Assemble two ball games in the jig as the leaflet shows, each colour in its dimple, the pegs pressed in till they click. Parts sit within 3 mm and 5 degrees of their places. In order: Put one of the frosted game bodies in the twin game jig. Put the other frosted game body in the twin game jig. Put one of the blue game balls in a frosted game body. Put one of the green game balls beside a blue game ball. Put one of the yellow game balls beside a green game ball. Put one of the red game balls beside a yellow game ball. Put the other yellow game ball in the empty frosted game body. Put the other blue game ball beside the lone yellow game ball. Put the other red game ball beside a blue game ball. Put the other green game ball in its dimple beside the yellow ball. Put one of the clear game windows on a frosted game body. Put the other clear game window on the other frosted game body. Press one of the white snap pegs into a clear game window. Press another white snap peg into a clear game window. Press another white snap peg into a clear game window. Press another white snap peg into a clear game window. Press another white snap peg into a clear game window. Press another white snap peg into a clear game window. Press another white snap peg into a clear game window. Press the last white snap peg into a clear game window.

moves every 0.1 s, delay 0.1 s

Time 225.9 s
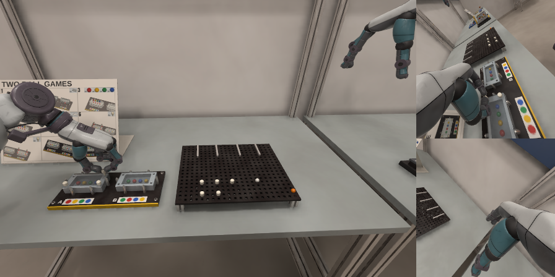C531 R613526392500600501461499592119t521486652i530630654m506630655e663537285 L420597366498600501403499475000t524456633i527430636m509445580e360551257 E477531

L500508500
L500510500
L500510500
L500511500
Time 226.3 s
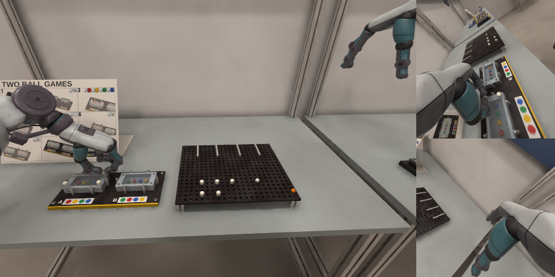C531 R613526392500600501461499592119t521486652i530630654m506630655e663537285 L420599366498600501403499475000t524456633i527430635m509445579e360552257 E477531

L499511500
L499511500
L500507500
L500504500
L500502500
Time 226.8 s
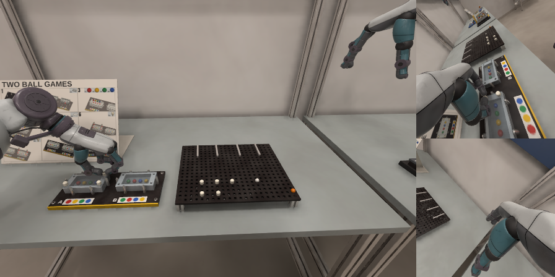C531 R613526392500600501461499592119t521486652i530630654m506630655e663537285 L420600366498600501403499475000t524457633i527430635m509445579e360553257 E477531

hold
hold
hold
L500502500t501496499i501504499
L500501500t500501500i500501500
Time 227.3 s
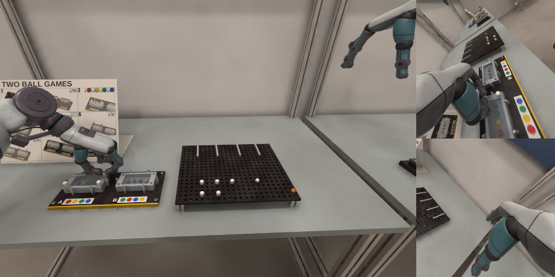C531 R613526392500600501461499592119t521486652i530630654m506630655e663537285 L420600366498600501403499475000t524457633i527430636m509445579e360553257 E477531

Li500499500
Lt500501500
Lt500501500i500498500
Lt500502500i500498500
Lt500506501i499495500m500500501
Lt500506500i499494500m500501507
Lt500503500
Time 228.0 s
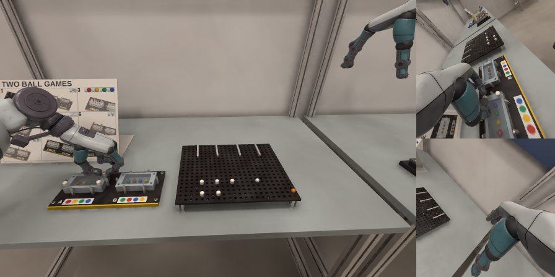C531 R613526391500600501461499592119t521486652i530630654m506630655e663537284 L420600366498600501403499475003t524460633i527427635m509445579e360553257 E477531

L500499500t500499500m500500507
L500494500m499500507e500493501
L501489500m499500506
L504482500m500500504
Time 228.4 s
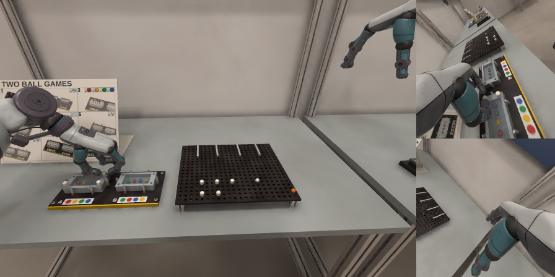C531 R613526392500600501461499592119t521486652i530630654m506630655e663537285 L421599366498600501403499475007t524462633i526423636m509446588e360552257 E477531

L511480499m500500502
L527482498
L543489495m500500501e506492510
L553496494500497500500e507494511
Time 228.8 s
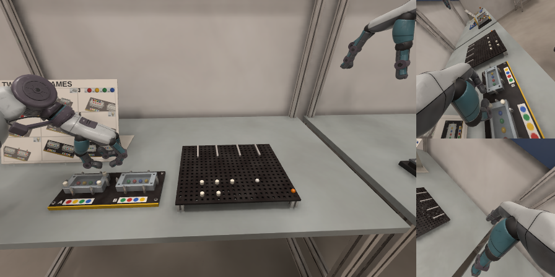C531 R613526392500600501461499592119t521486652i530630654m506630655e663537285 L426592366498600501403499475007t524461633i526423636m508446592e361549259 E477531

L555498494500495500500e507496510
L555500493500494499500e509498512
L555500493500494499500e510495513
L555500493500493499500e512495515
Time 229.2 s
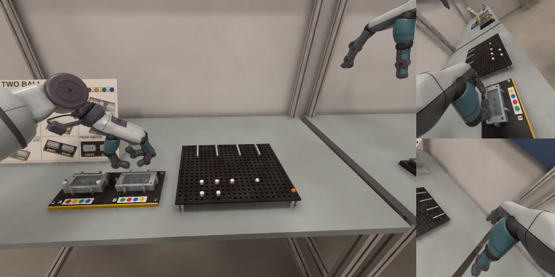C531 R613526391500600501461499592119t521486652i530630654m506630655e663537284 L448591363498600500405498469007t524461633i526423636m509446593e364546263 E477531

L556500493500494499500e513495515
L556499494500494498500e515495517
L555499494500494498500e517493519
L554501494500493499500
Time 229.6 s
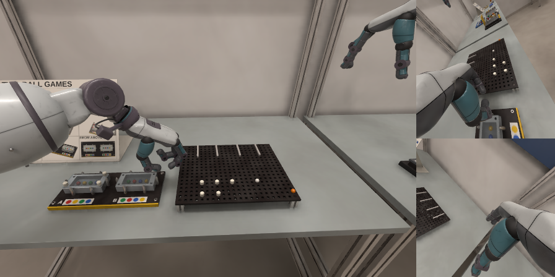C531 R613526392500600501461499592119t521486652i530630654m506630655e663537284 L474591360499600500409499459007t524461633i526423636m509446593e372543272 E477531

L551501494501493499500
L540506495501494499500
L526511496501495499500
L513514498500497499500e505503504
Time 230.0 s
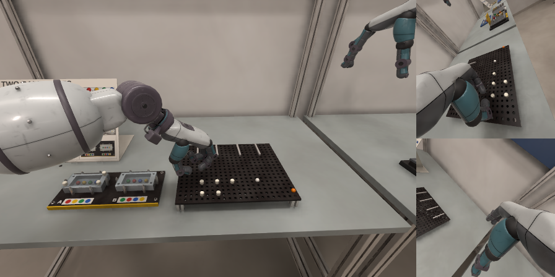C531 R613525391500600501461499592119t521486652i530630654m506630655e663536284 L492591357499600500412499452007t524461633i526423636m509446593e378541278 E477531

L503514500e500503500
L499510501e499504499
L499506500
hold
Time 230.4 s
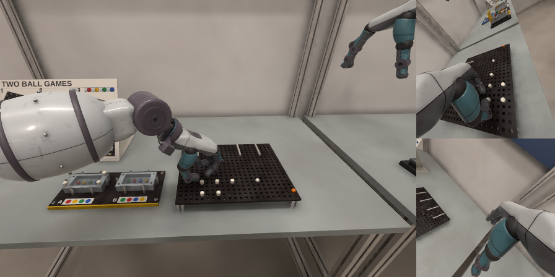C531 R613526391500600501461499592119t521486652i530630654m506630655e663537284 L495597357500600499414500449007t524461633i526423636m509446593e380542279 E477531

hold
L500500500
hold
L500501500
L500504500
L500508500501499500500
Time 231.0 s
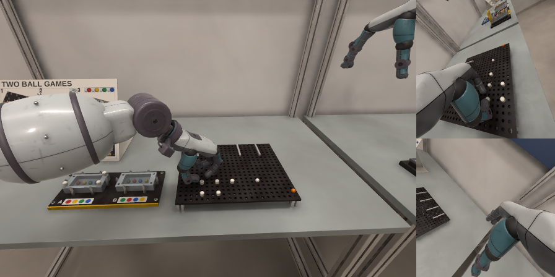C531 R613526392500600501461499592119t521486652i530630654m506630655e663537284 L495597357500600500414500449007t524461633i526423636m509446593e380543279 E477531

L500509500
L500508500
hold
hold
